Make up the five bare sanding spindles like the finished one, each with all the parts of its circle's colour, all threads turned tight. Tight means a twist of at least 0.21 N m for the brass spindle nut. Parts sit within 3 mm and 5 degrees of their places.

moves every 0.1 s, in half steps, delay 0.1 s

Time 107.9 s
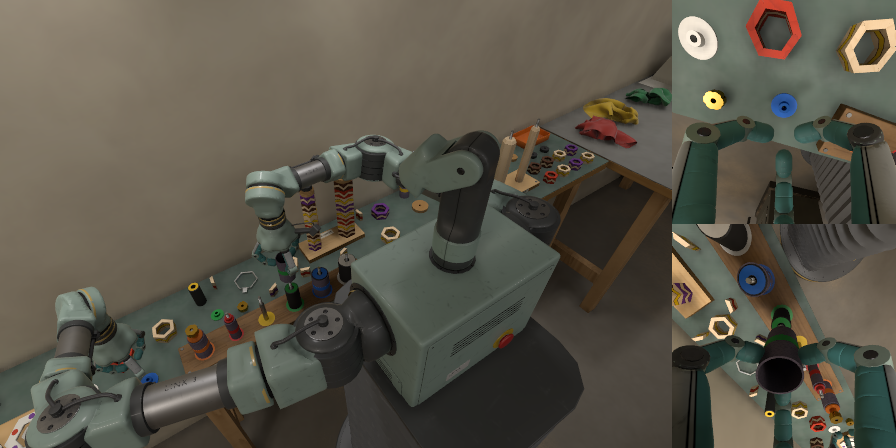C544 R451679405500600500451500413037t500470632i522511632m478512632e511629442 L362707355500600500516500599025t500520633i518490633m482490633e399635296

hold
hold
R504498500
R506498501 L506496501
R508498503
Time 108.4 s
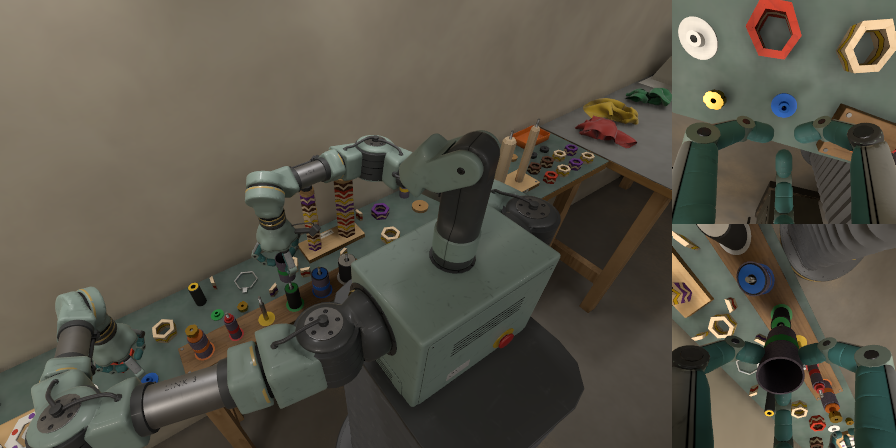C544 R451679405500600500451500413037t500471632i522511632m478512632e511629442 L362707355500600500516500599025t500520633i518490633m482490633e399635296

L506494501
hold
hold
hold
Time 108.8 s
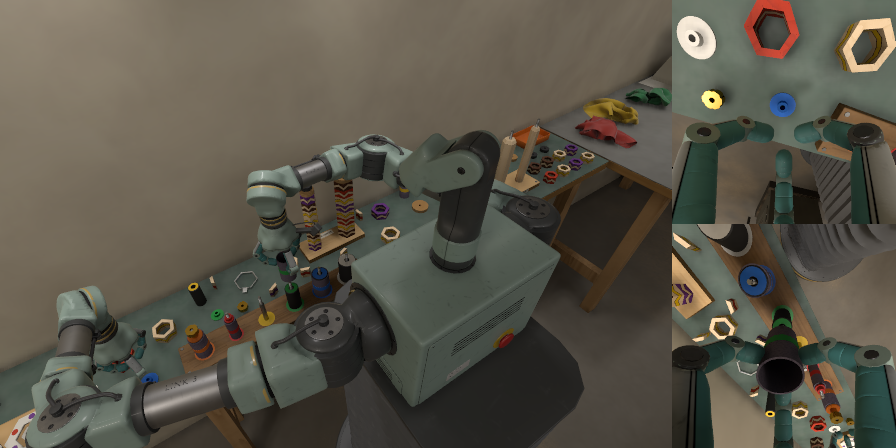C544 R452680405500600500451500413037t500471632i522511632m478512632e511629443 L362707356500600500516500599025t500520633i518490633m482490633e399635296

R502512498 L502510498
R502530500 L502526498
R502550500 L502552498
R502560500 L502568498
R502558500 L502578498
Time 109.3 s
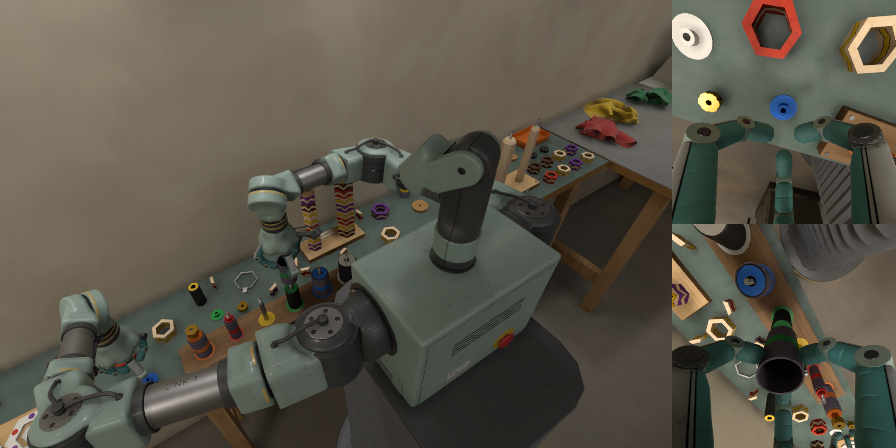C544 R452684405500600500451500413037t500471632i522511632m478512632e511632442 L362711356500600500516500599025t500520633i518490633m482490633e399636297

R504554500i496496498m505494497e497546494 L502578498
R504556500e499548494 L504566500
R504564500e499552492 L504548500t500496500i496502500m504502500
R502574498e501556490 L504526500t500495500i495502500m504503500
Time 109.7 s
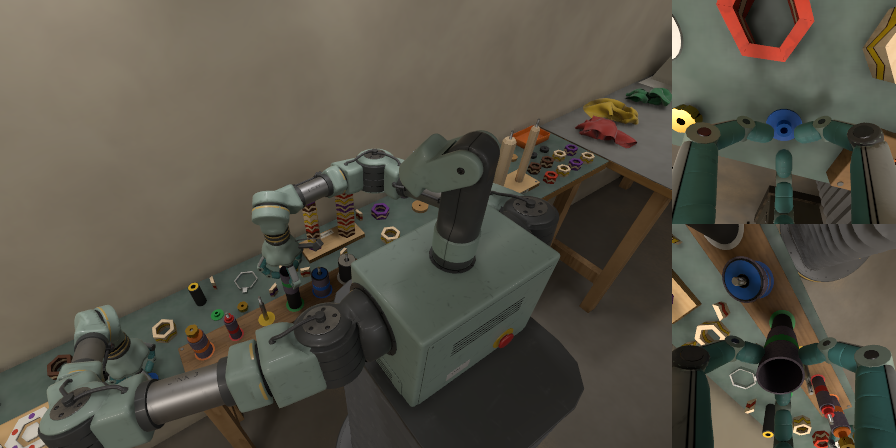C544 R452694405500600500451500413037t500471632i522511632m478512632e512640442 L362725355501600500516500599025t500520633i518490633m482490633e398640300

R502578498 Lt500495500i495503500m504503500
R502570498 Lt500496500i495503500m505503500
R504554500 Lt500499500i498501500m502501500
R504532500 Lt500499498i496502497m503502497
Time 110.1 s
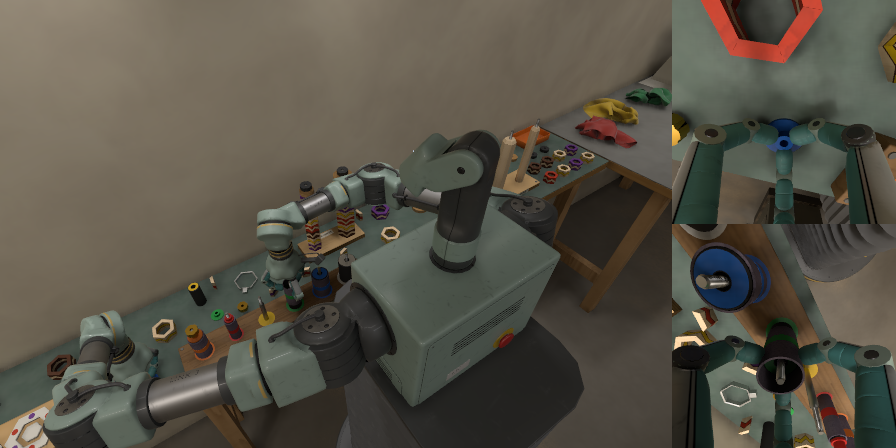C544 R451707405500600500451500413037t500471632i522511632m478512632e512649441 L362729355500600500516500599015t500515633i513493633m486492633e398641301

Lt500496496i493504494m507503494
Lt500494496i491505493m509505493
hold
Lm508504495
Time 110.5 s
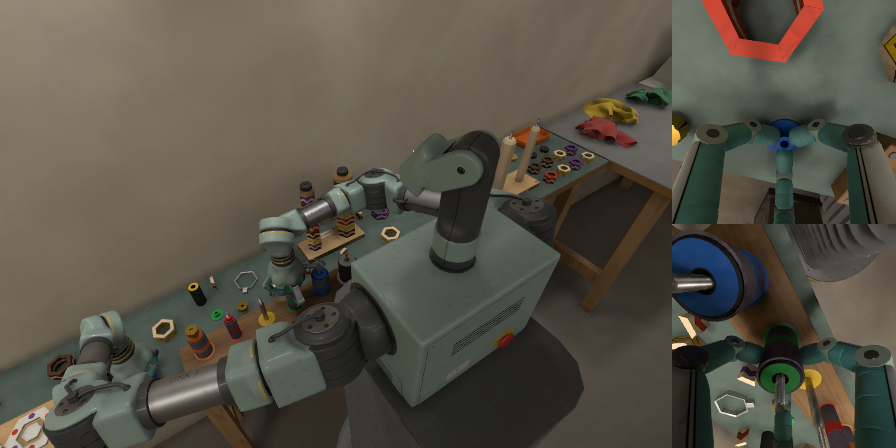C544 R451711405500600500451500413037t500471631i522511632m477512632e513652441 L362729355500600500516500599013t500514631i512494632m487493632e398641301

hold
Rt500503499i498498499m503497499
Rt500499500i499500500m501500500
Rt500499502i501501500m499501500
Rt500498503i503501500m498501500
Rt500498505i504502500m497501500
Rt500499503i503501500
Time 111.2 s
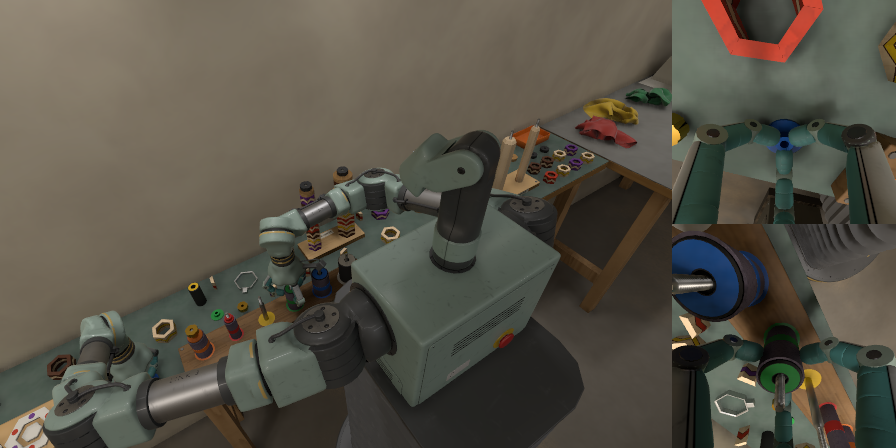C544 R452711405500600500451500413042t500468634i524513632m476513632e513652441 L362729355500600500516500599013t500514632i512494632m487493632e398641301

Rt500501500i503502500m497502500
Rt500500498i504503502m496503502
hold
Rt500498499i502502502m498502502
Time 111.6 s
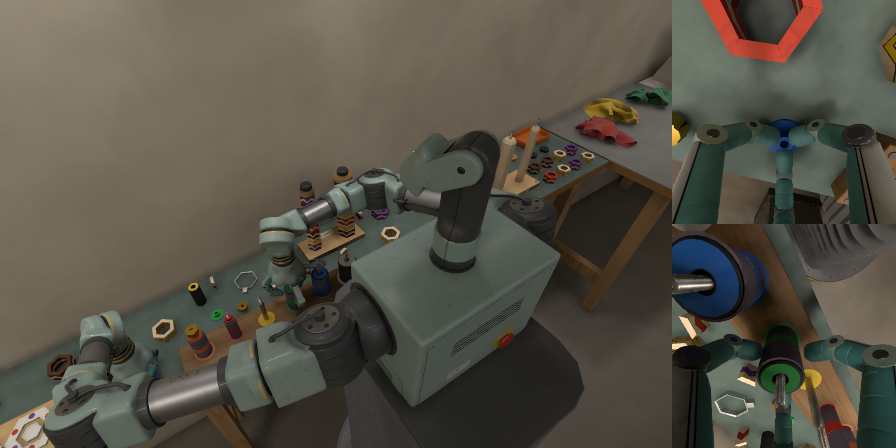C544 R452711405500600500451500413048t500468635i528515633m472515633e513652441 L362729355500600500516500599013t500514632i512494632m487493632e398641301

Rt500499500
hold
R502488500 L502488500
R502472500t500499500 L502472500
R502446500 L504448500
R504422498 L504424500
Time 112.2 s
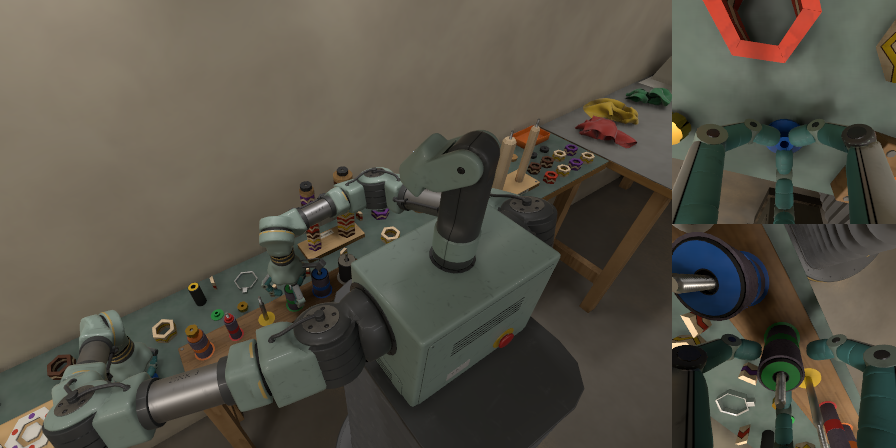C544 R452710405500600500451500413051t500467635i529516634m471517635e513651441 L362727355500600500516500599013t500514632i512494632m487493632e398641300

R517410508t500497506i506504509m494504509 L508400503
R541414526t500494508m494504508 L515382506
R568430549 L530376515
R592454567t500497503 L549378525
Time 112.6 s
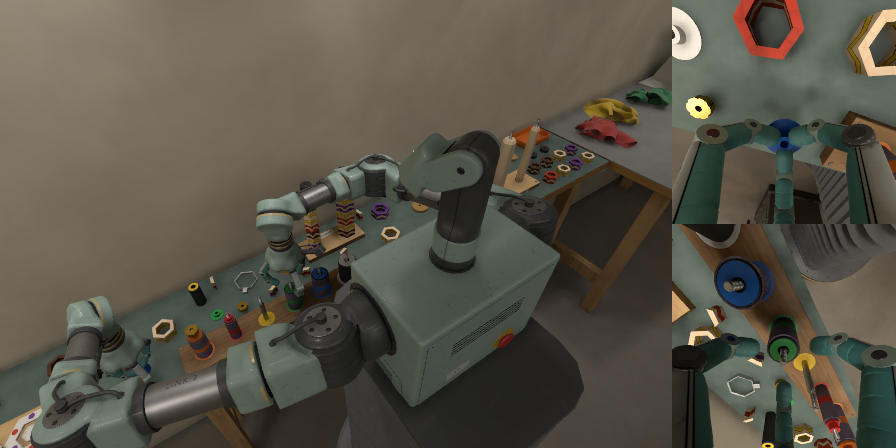C544 R453697407500600500451500413062t500463640i534520641m466520642e514642444 L363713356500600500516499599013t500514632i512494632m487493632e399636297

R605472577 L570394539
R611484581e566496549 L590414549i492503495m508505495e496478517
R611488581e610502567 L603438557
R611492581t500499500 L611458563
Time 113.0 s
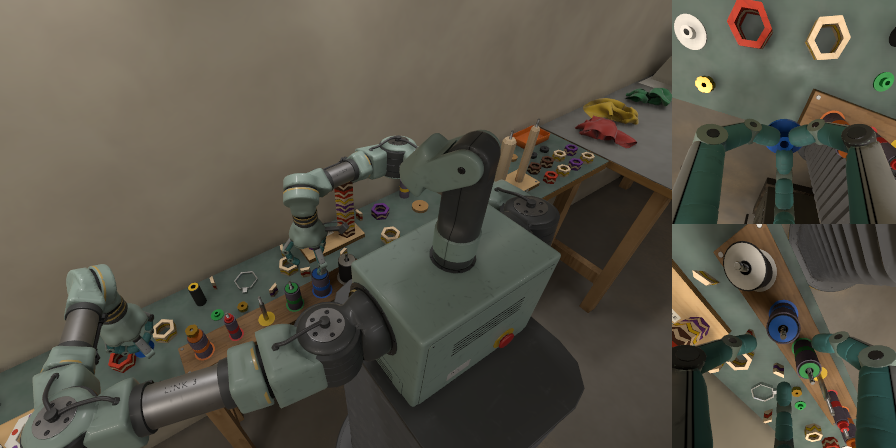C544 R469691419500600500451500413066t500460643i535520643m465521643e529639457 L373695362500600500516500599012t500514632i512494632m487493632e399632295

R613494582 L615474564
R612496585 L618482566
R610498585 L620486566
R608500585 L620488566
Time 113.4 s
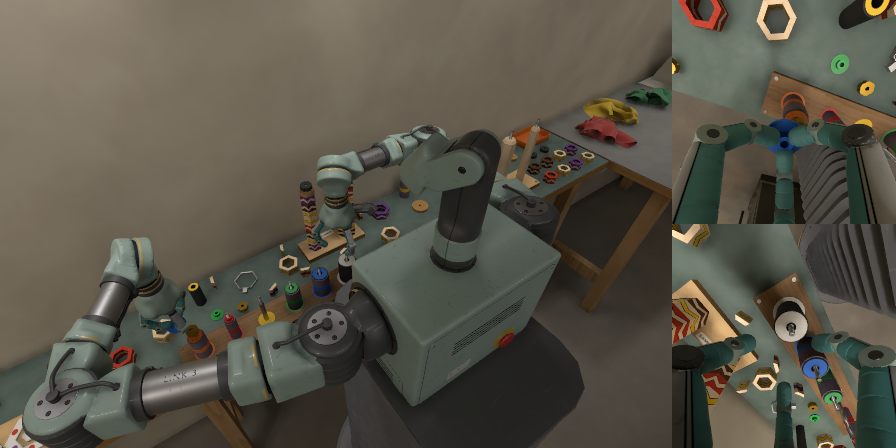C544 R488690433499600500451500413066t500459643i535520643m465521643e550639467 L391689372500600500516500599013t500514632i512493632m487493632e397631302

R608504585 L620488566e487496586
R606506587 L619488564e490494594
R606508587 L618488566
R604510590 L618488566
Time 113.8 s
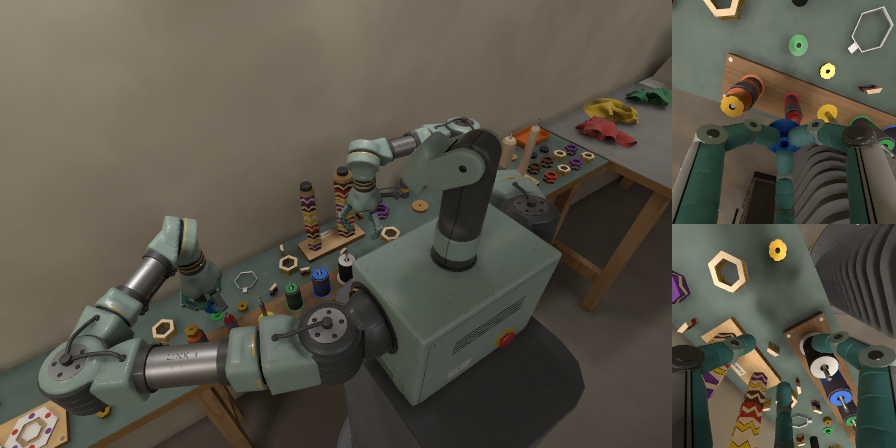C544 R506691448499600500451500413066t500459643i535520643m465521643e572637471 L411687384500600500516500599013t500514632i512493632m487493632e395630315

R604508590 L618488566
R602510590 L620490566
R604510590 L620492566
R604510590 L620494566
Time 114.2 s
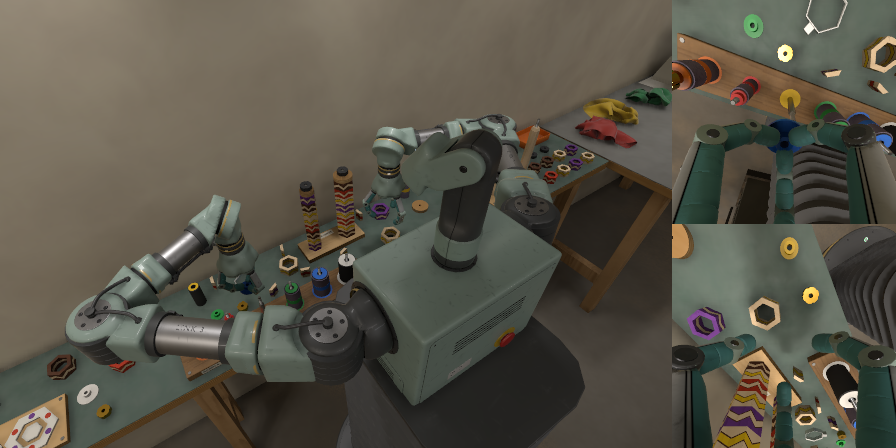C544 R523693463500600500451500413066t500459643i535520643m465521643e594637470 L431686395500600500516500599013t500514632i512493632m487493632e395630335

R604510590 L619494564
R602510590 L619496564
R602510588 L613498560
R602510588 L604500555
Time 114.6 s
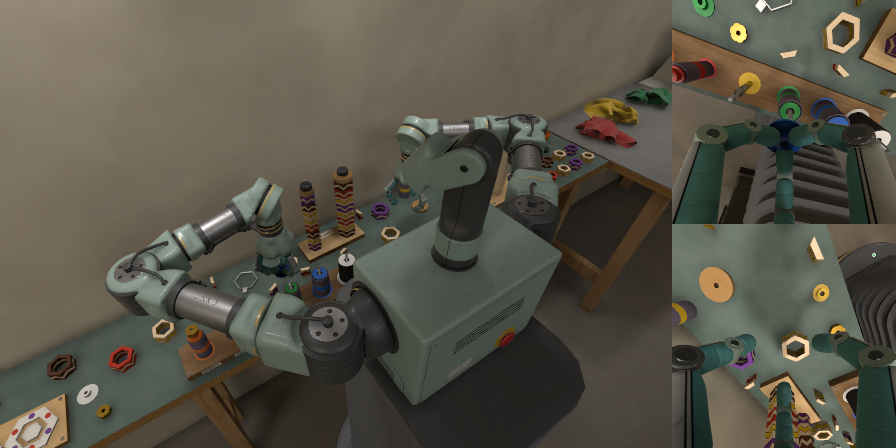C544 R541695479500600500451499413066t500459643i535520643m465521643e610636466 L451685407500600500516500599013t500514632i512493632m487493632e401631358

R602510588 L589502547
R602508588 L572500537
R600508588 L549500525
R600508586
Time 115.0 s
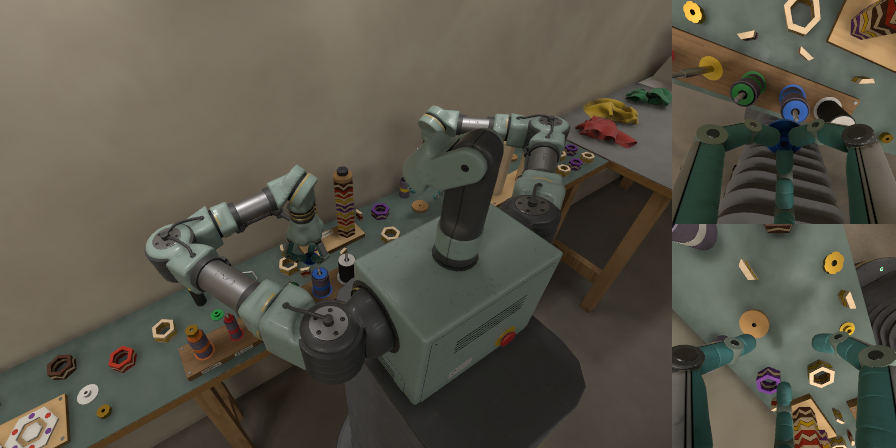C544 R558697495500600499451499413066t500459643i535520643m465521643e621635461 L468686416500600500516500599013t500514632i512493632m487493632e410632375

R600508586
R600510586
R597510584
R591508579
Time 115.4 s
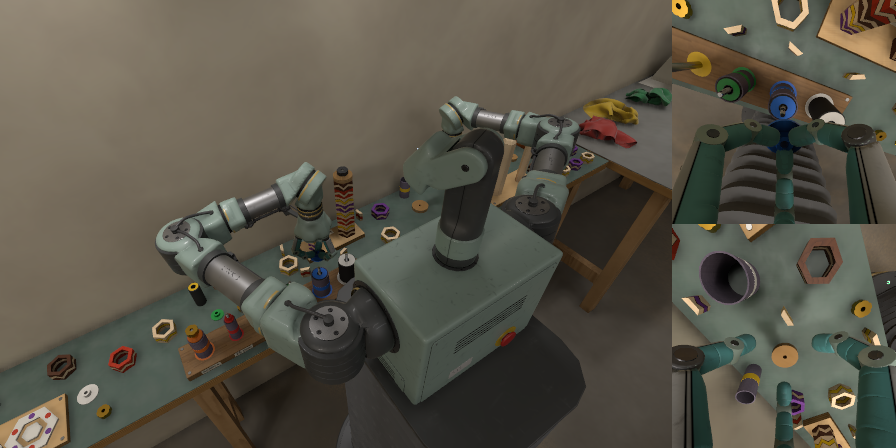C544 R575699510500600499451499413066t500459643i535520643m465521643e625635459 L471686418500600500516500599013t500514632i512493632m487493632e413632378

R578506568
R562504554
R542502534
R522498516
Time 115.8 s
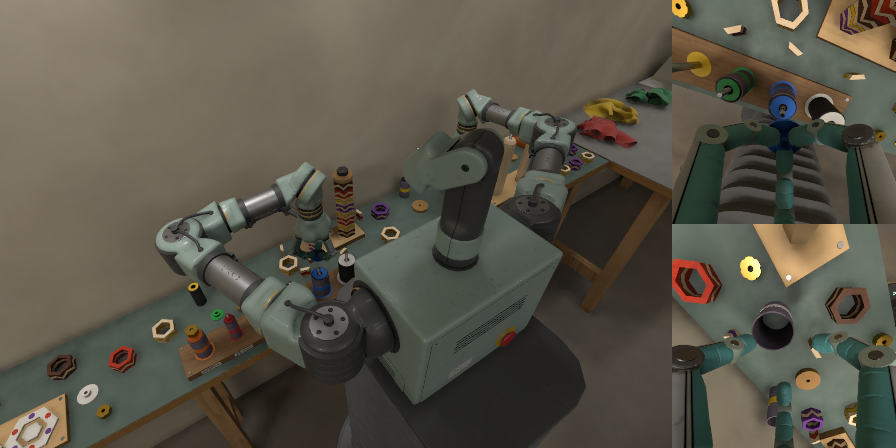C544 R590701523500600499451499413066t500459643i535520643m465521643e623635460 L471686418500600500516500599013t500514632i512493632m487493632e413632378

hold
hold
hold
hold
hold
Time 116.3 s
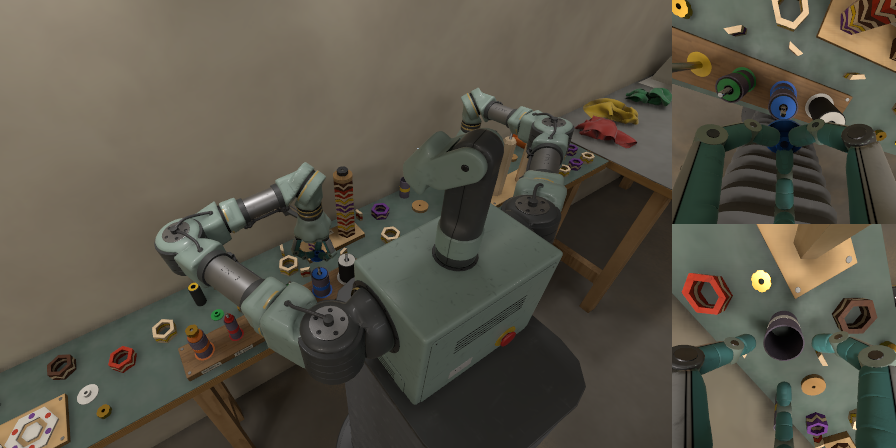C544 R592701525500600500451500413066t500459643i535520643m465521643e622635461 L471686418500600500516500599013t500514632i512493632m487493632e413632378

R498496496
R495496494 L498498496
hold
hold
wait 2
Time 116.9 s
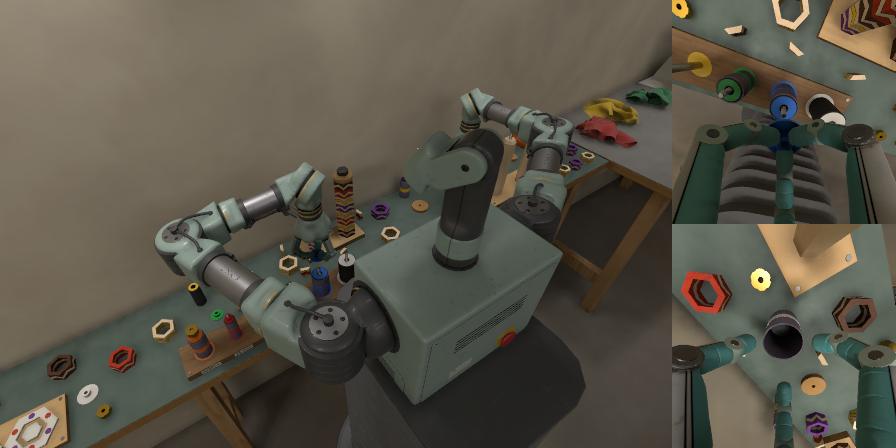C544 R592701525500600500451500413066t500459643i535520643m465521643e622635461 L471686417500600500516500599013t500514632i512493632m487493632e412632378

R500512498500482500500 L500512496
R502530498500466500500 L498526496
R502552498500466500500 L498542496
R502564496 L498548498
R500564496502492500500 L500544498
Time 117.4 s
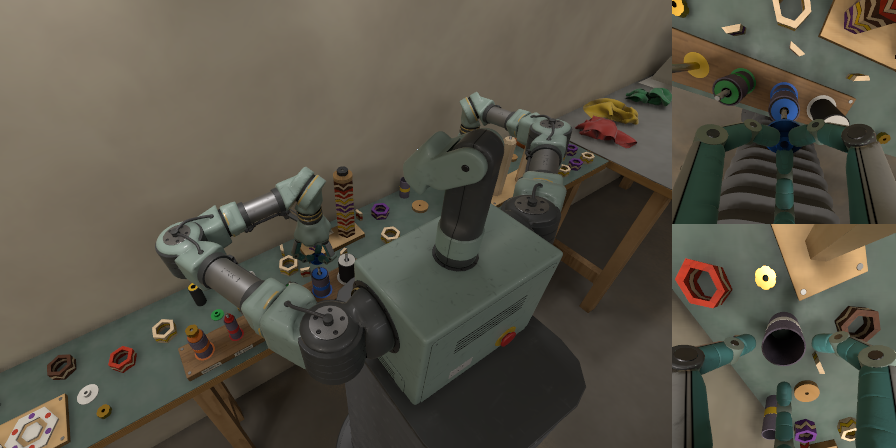C544 R592706525500600500464500407066t500459643i535520643m465521643e621637461 L470690417500600500516500599013t500514632i512493632m487493632e412635378

R500552496t500503497i497498495m504498495 L500538496
R500530496t500505494i496498494m505497494 L500530496
Rt500506493i496498494m504497494 L500524496
Ri496498494m504498494 L500514498
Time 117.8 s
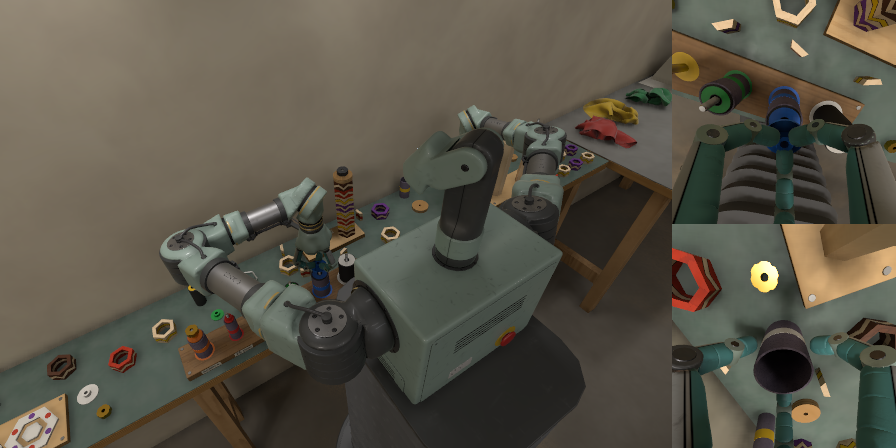C544 R592716525500600500467500406059t500462640i532519639m468518639e620642461 L470697417500600500516500599013t500514632i512493632m487493632e412640377

Ri496498495m504498496 L500506498
Rt500501500i500499500m501500500
R500496498t500501504i497498501m503498501
Rt500504503i492496499m507496498
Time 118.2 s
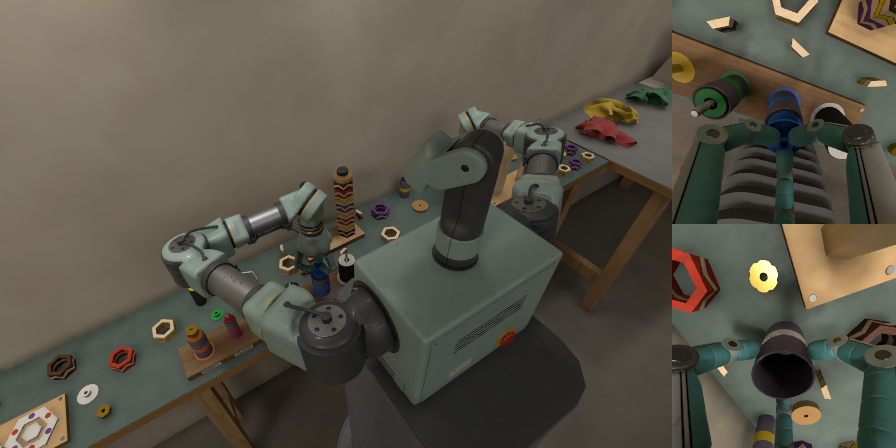C544 R592716525500600500467500406053t500465636i530517634m471517634e620642461 L470699418500600500516500599013t500514632i512493632m487493632e412641377

Rt500507501i489494496m510494496
Rt500507498
hold
R498488496i491496497 L500504496
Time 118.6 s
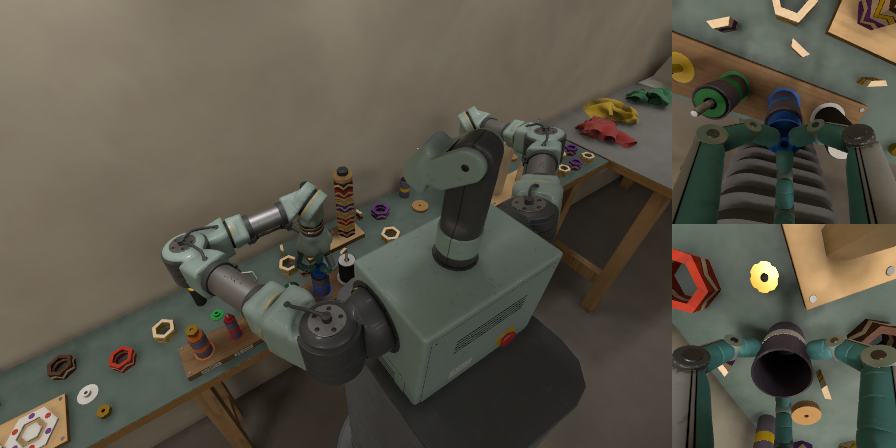C544 R592716525500600500467501406050t500466640i528516635m472515635e620642461 L470699417500600500516500599013t500514632i512493632m487493632e412641377

R498472496m509496497 L500516496
R495448494t500507498 L500524496
R493426489500498500500 L498526496
R473420471500494500500 L498518498
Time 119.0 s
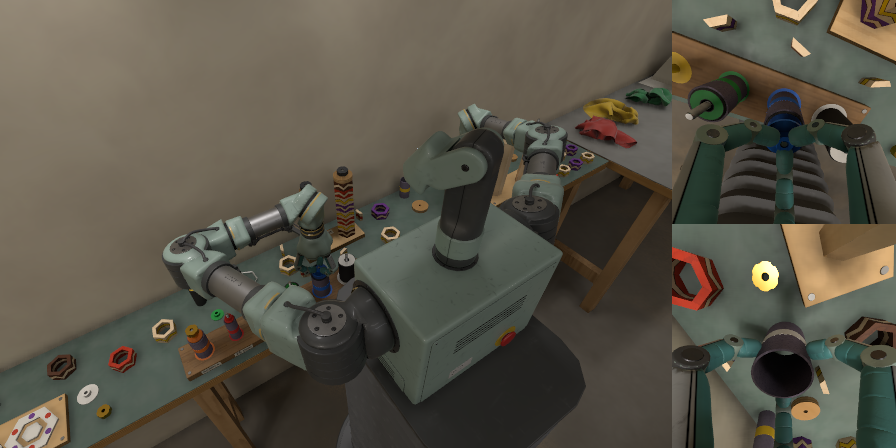C544 R592713525500600500467500406050t500466639i528516635m472516635e621641461 L470702417500600500516500599013t500514632i512493632m487493632e412643377

R446432445500486500500 L500510498
R421450422500480500500 Lt500498499i496502498m504503498
R408462411500478500500 Lt500501500i499500500m501500500
R403470406498476500500 Lt500502500i501499500m499499500
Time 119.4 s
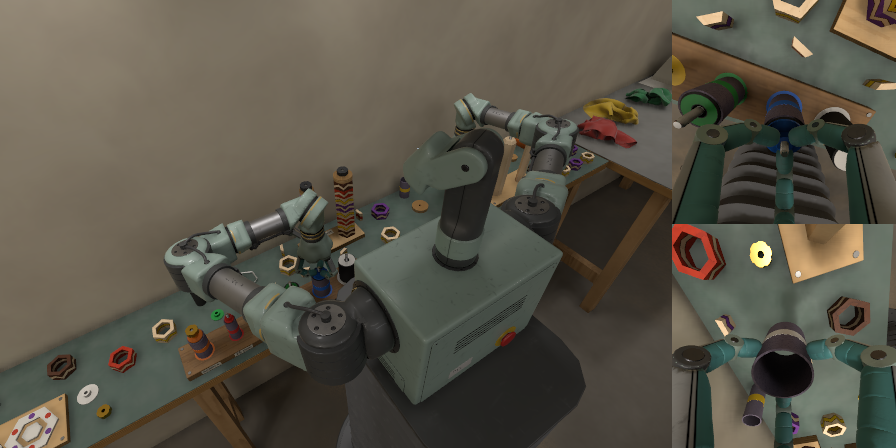C544 R585702518500600501473501404050t500466639i528516636m472516635e625635459 L470704417500600500516500599013t500514632i512493632m487493632e413644377

R401472406498476500500e489488507 Lt500503500i502499500m498498500
R401474404498476500500e479490512 L498490498t500503500i503498500m497498500
R401474404500476500500t500507497i492495498m508496498e472486517 L498474498t500504500i505497500m496497500
R401474404500476500500e462494520 L489454495t500507500i508496500m494496500
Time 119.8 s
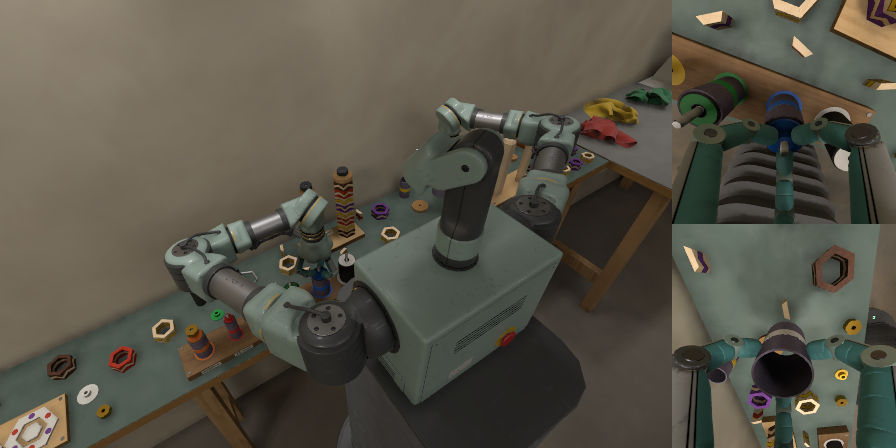C544 R568697503500600500487501401050t500466639i528516636m472516635e624633459 L470704417500600500516500599018t500518632i514492632m485492632e413644377

R401474406498476500500e454492525 L471438493t500510501i510494500m492495500
R401474406498476500500 L440438488500498500500m493496500
R401474406498476500500 L404452482500496500500
R401476404500476500500 L379472481500494500500
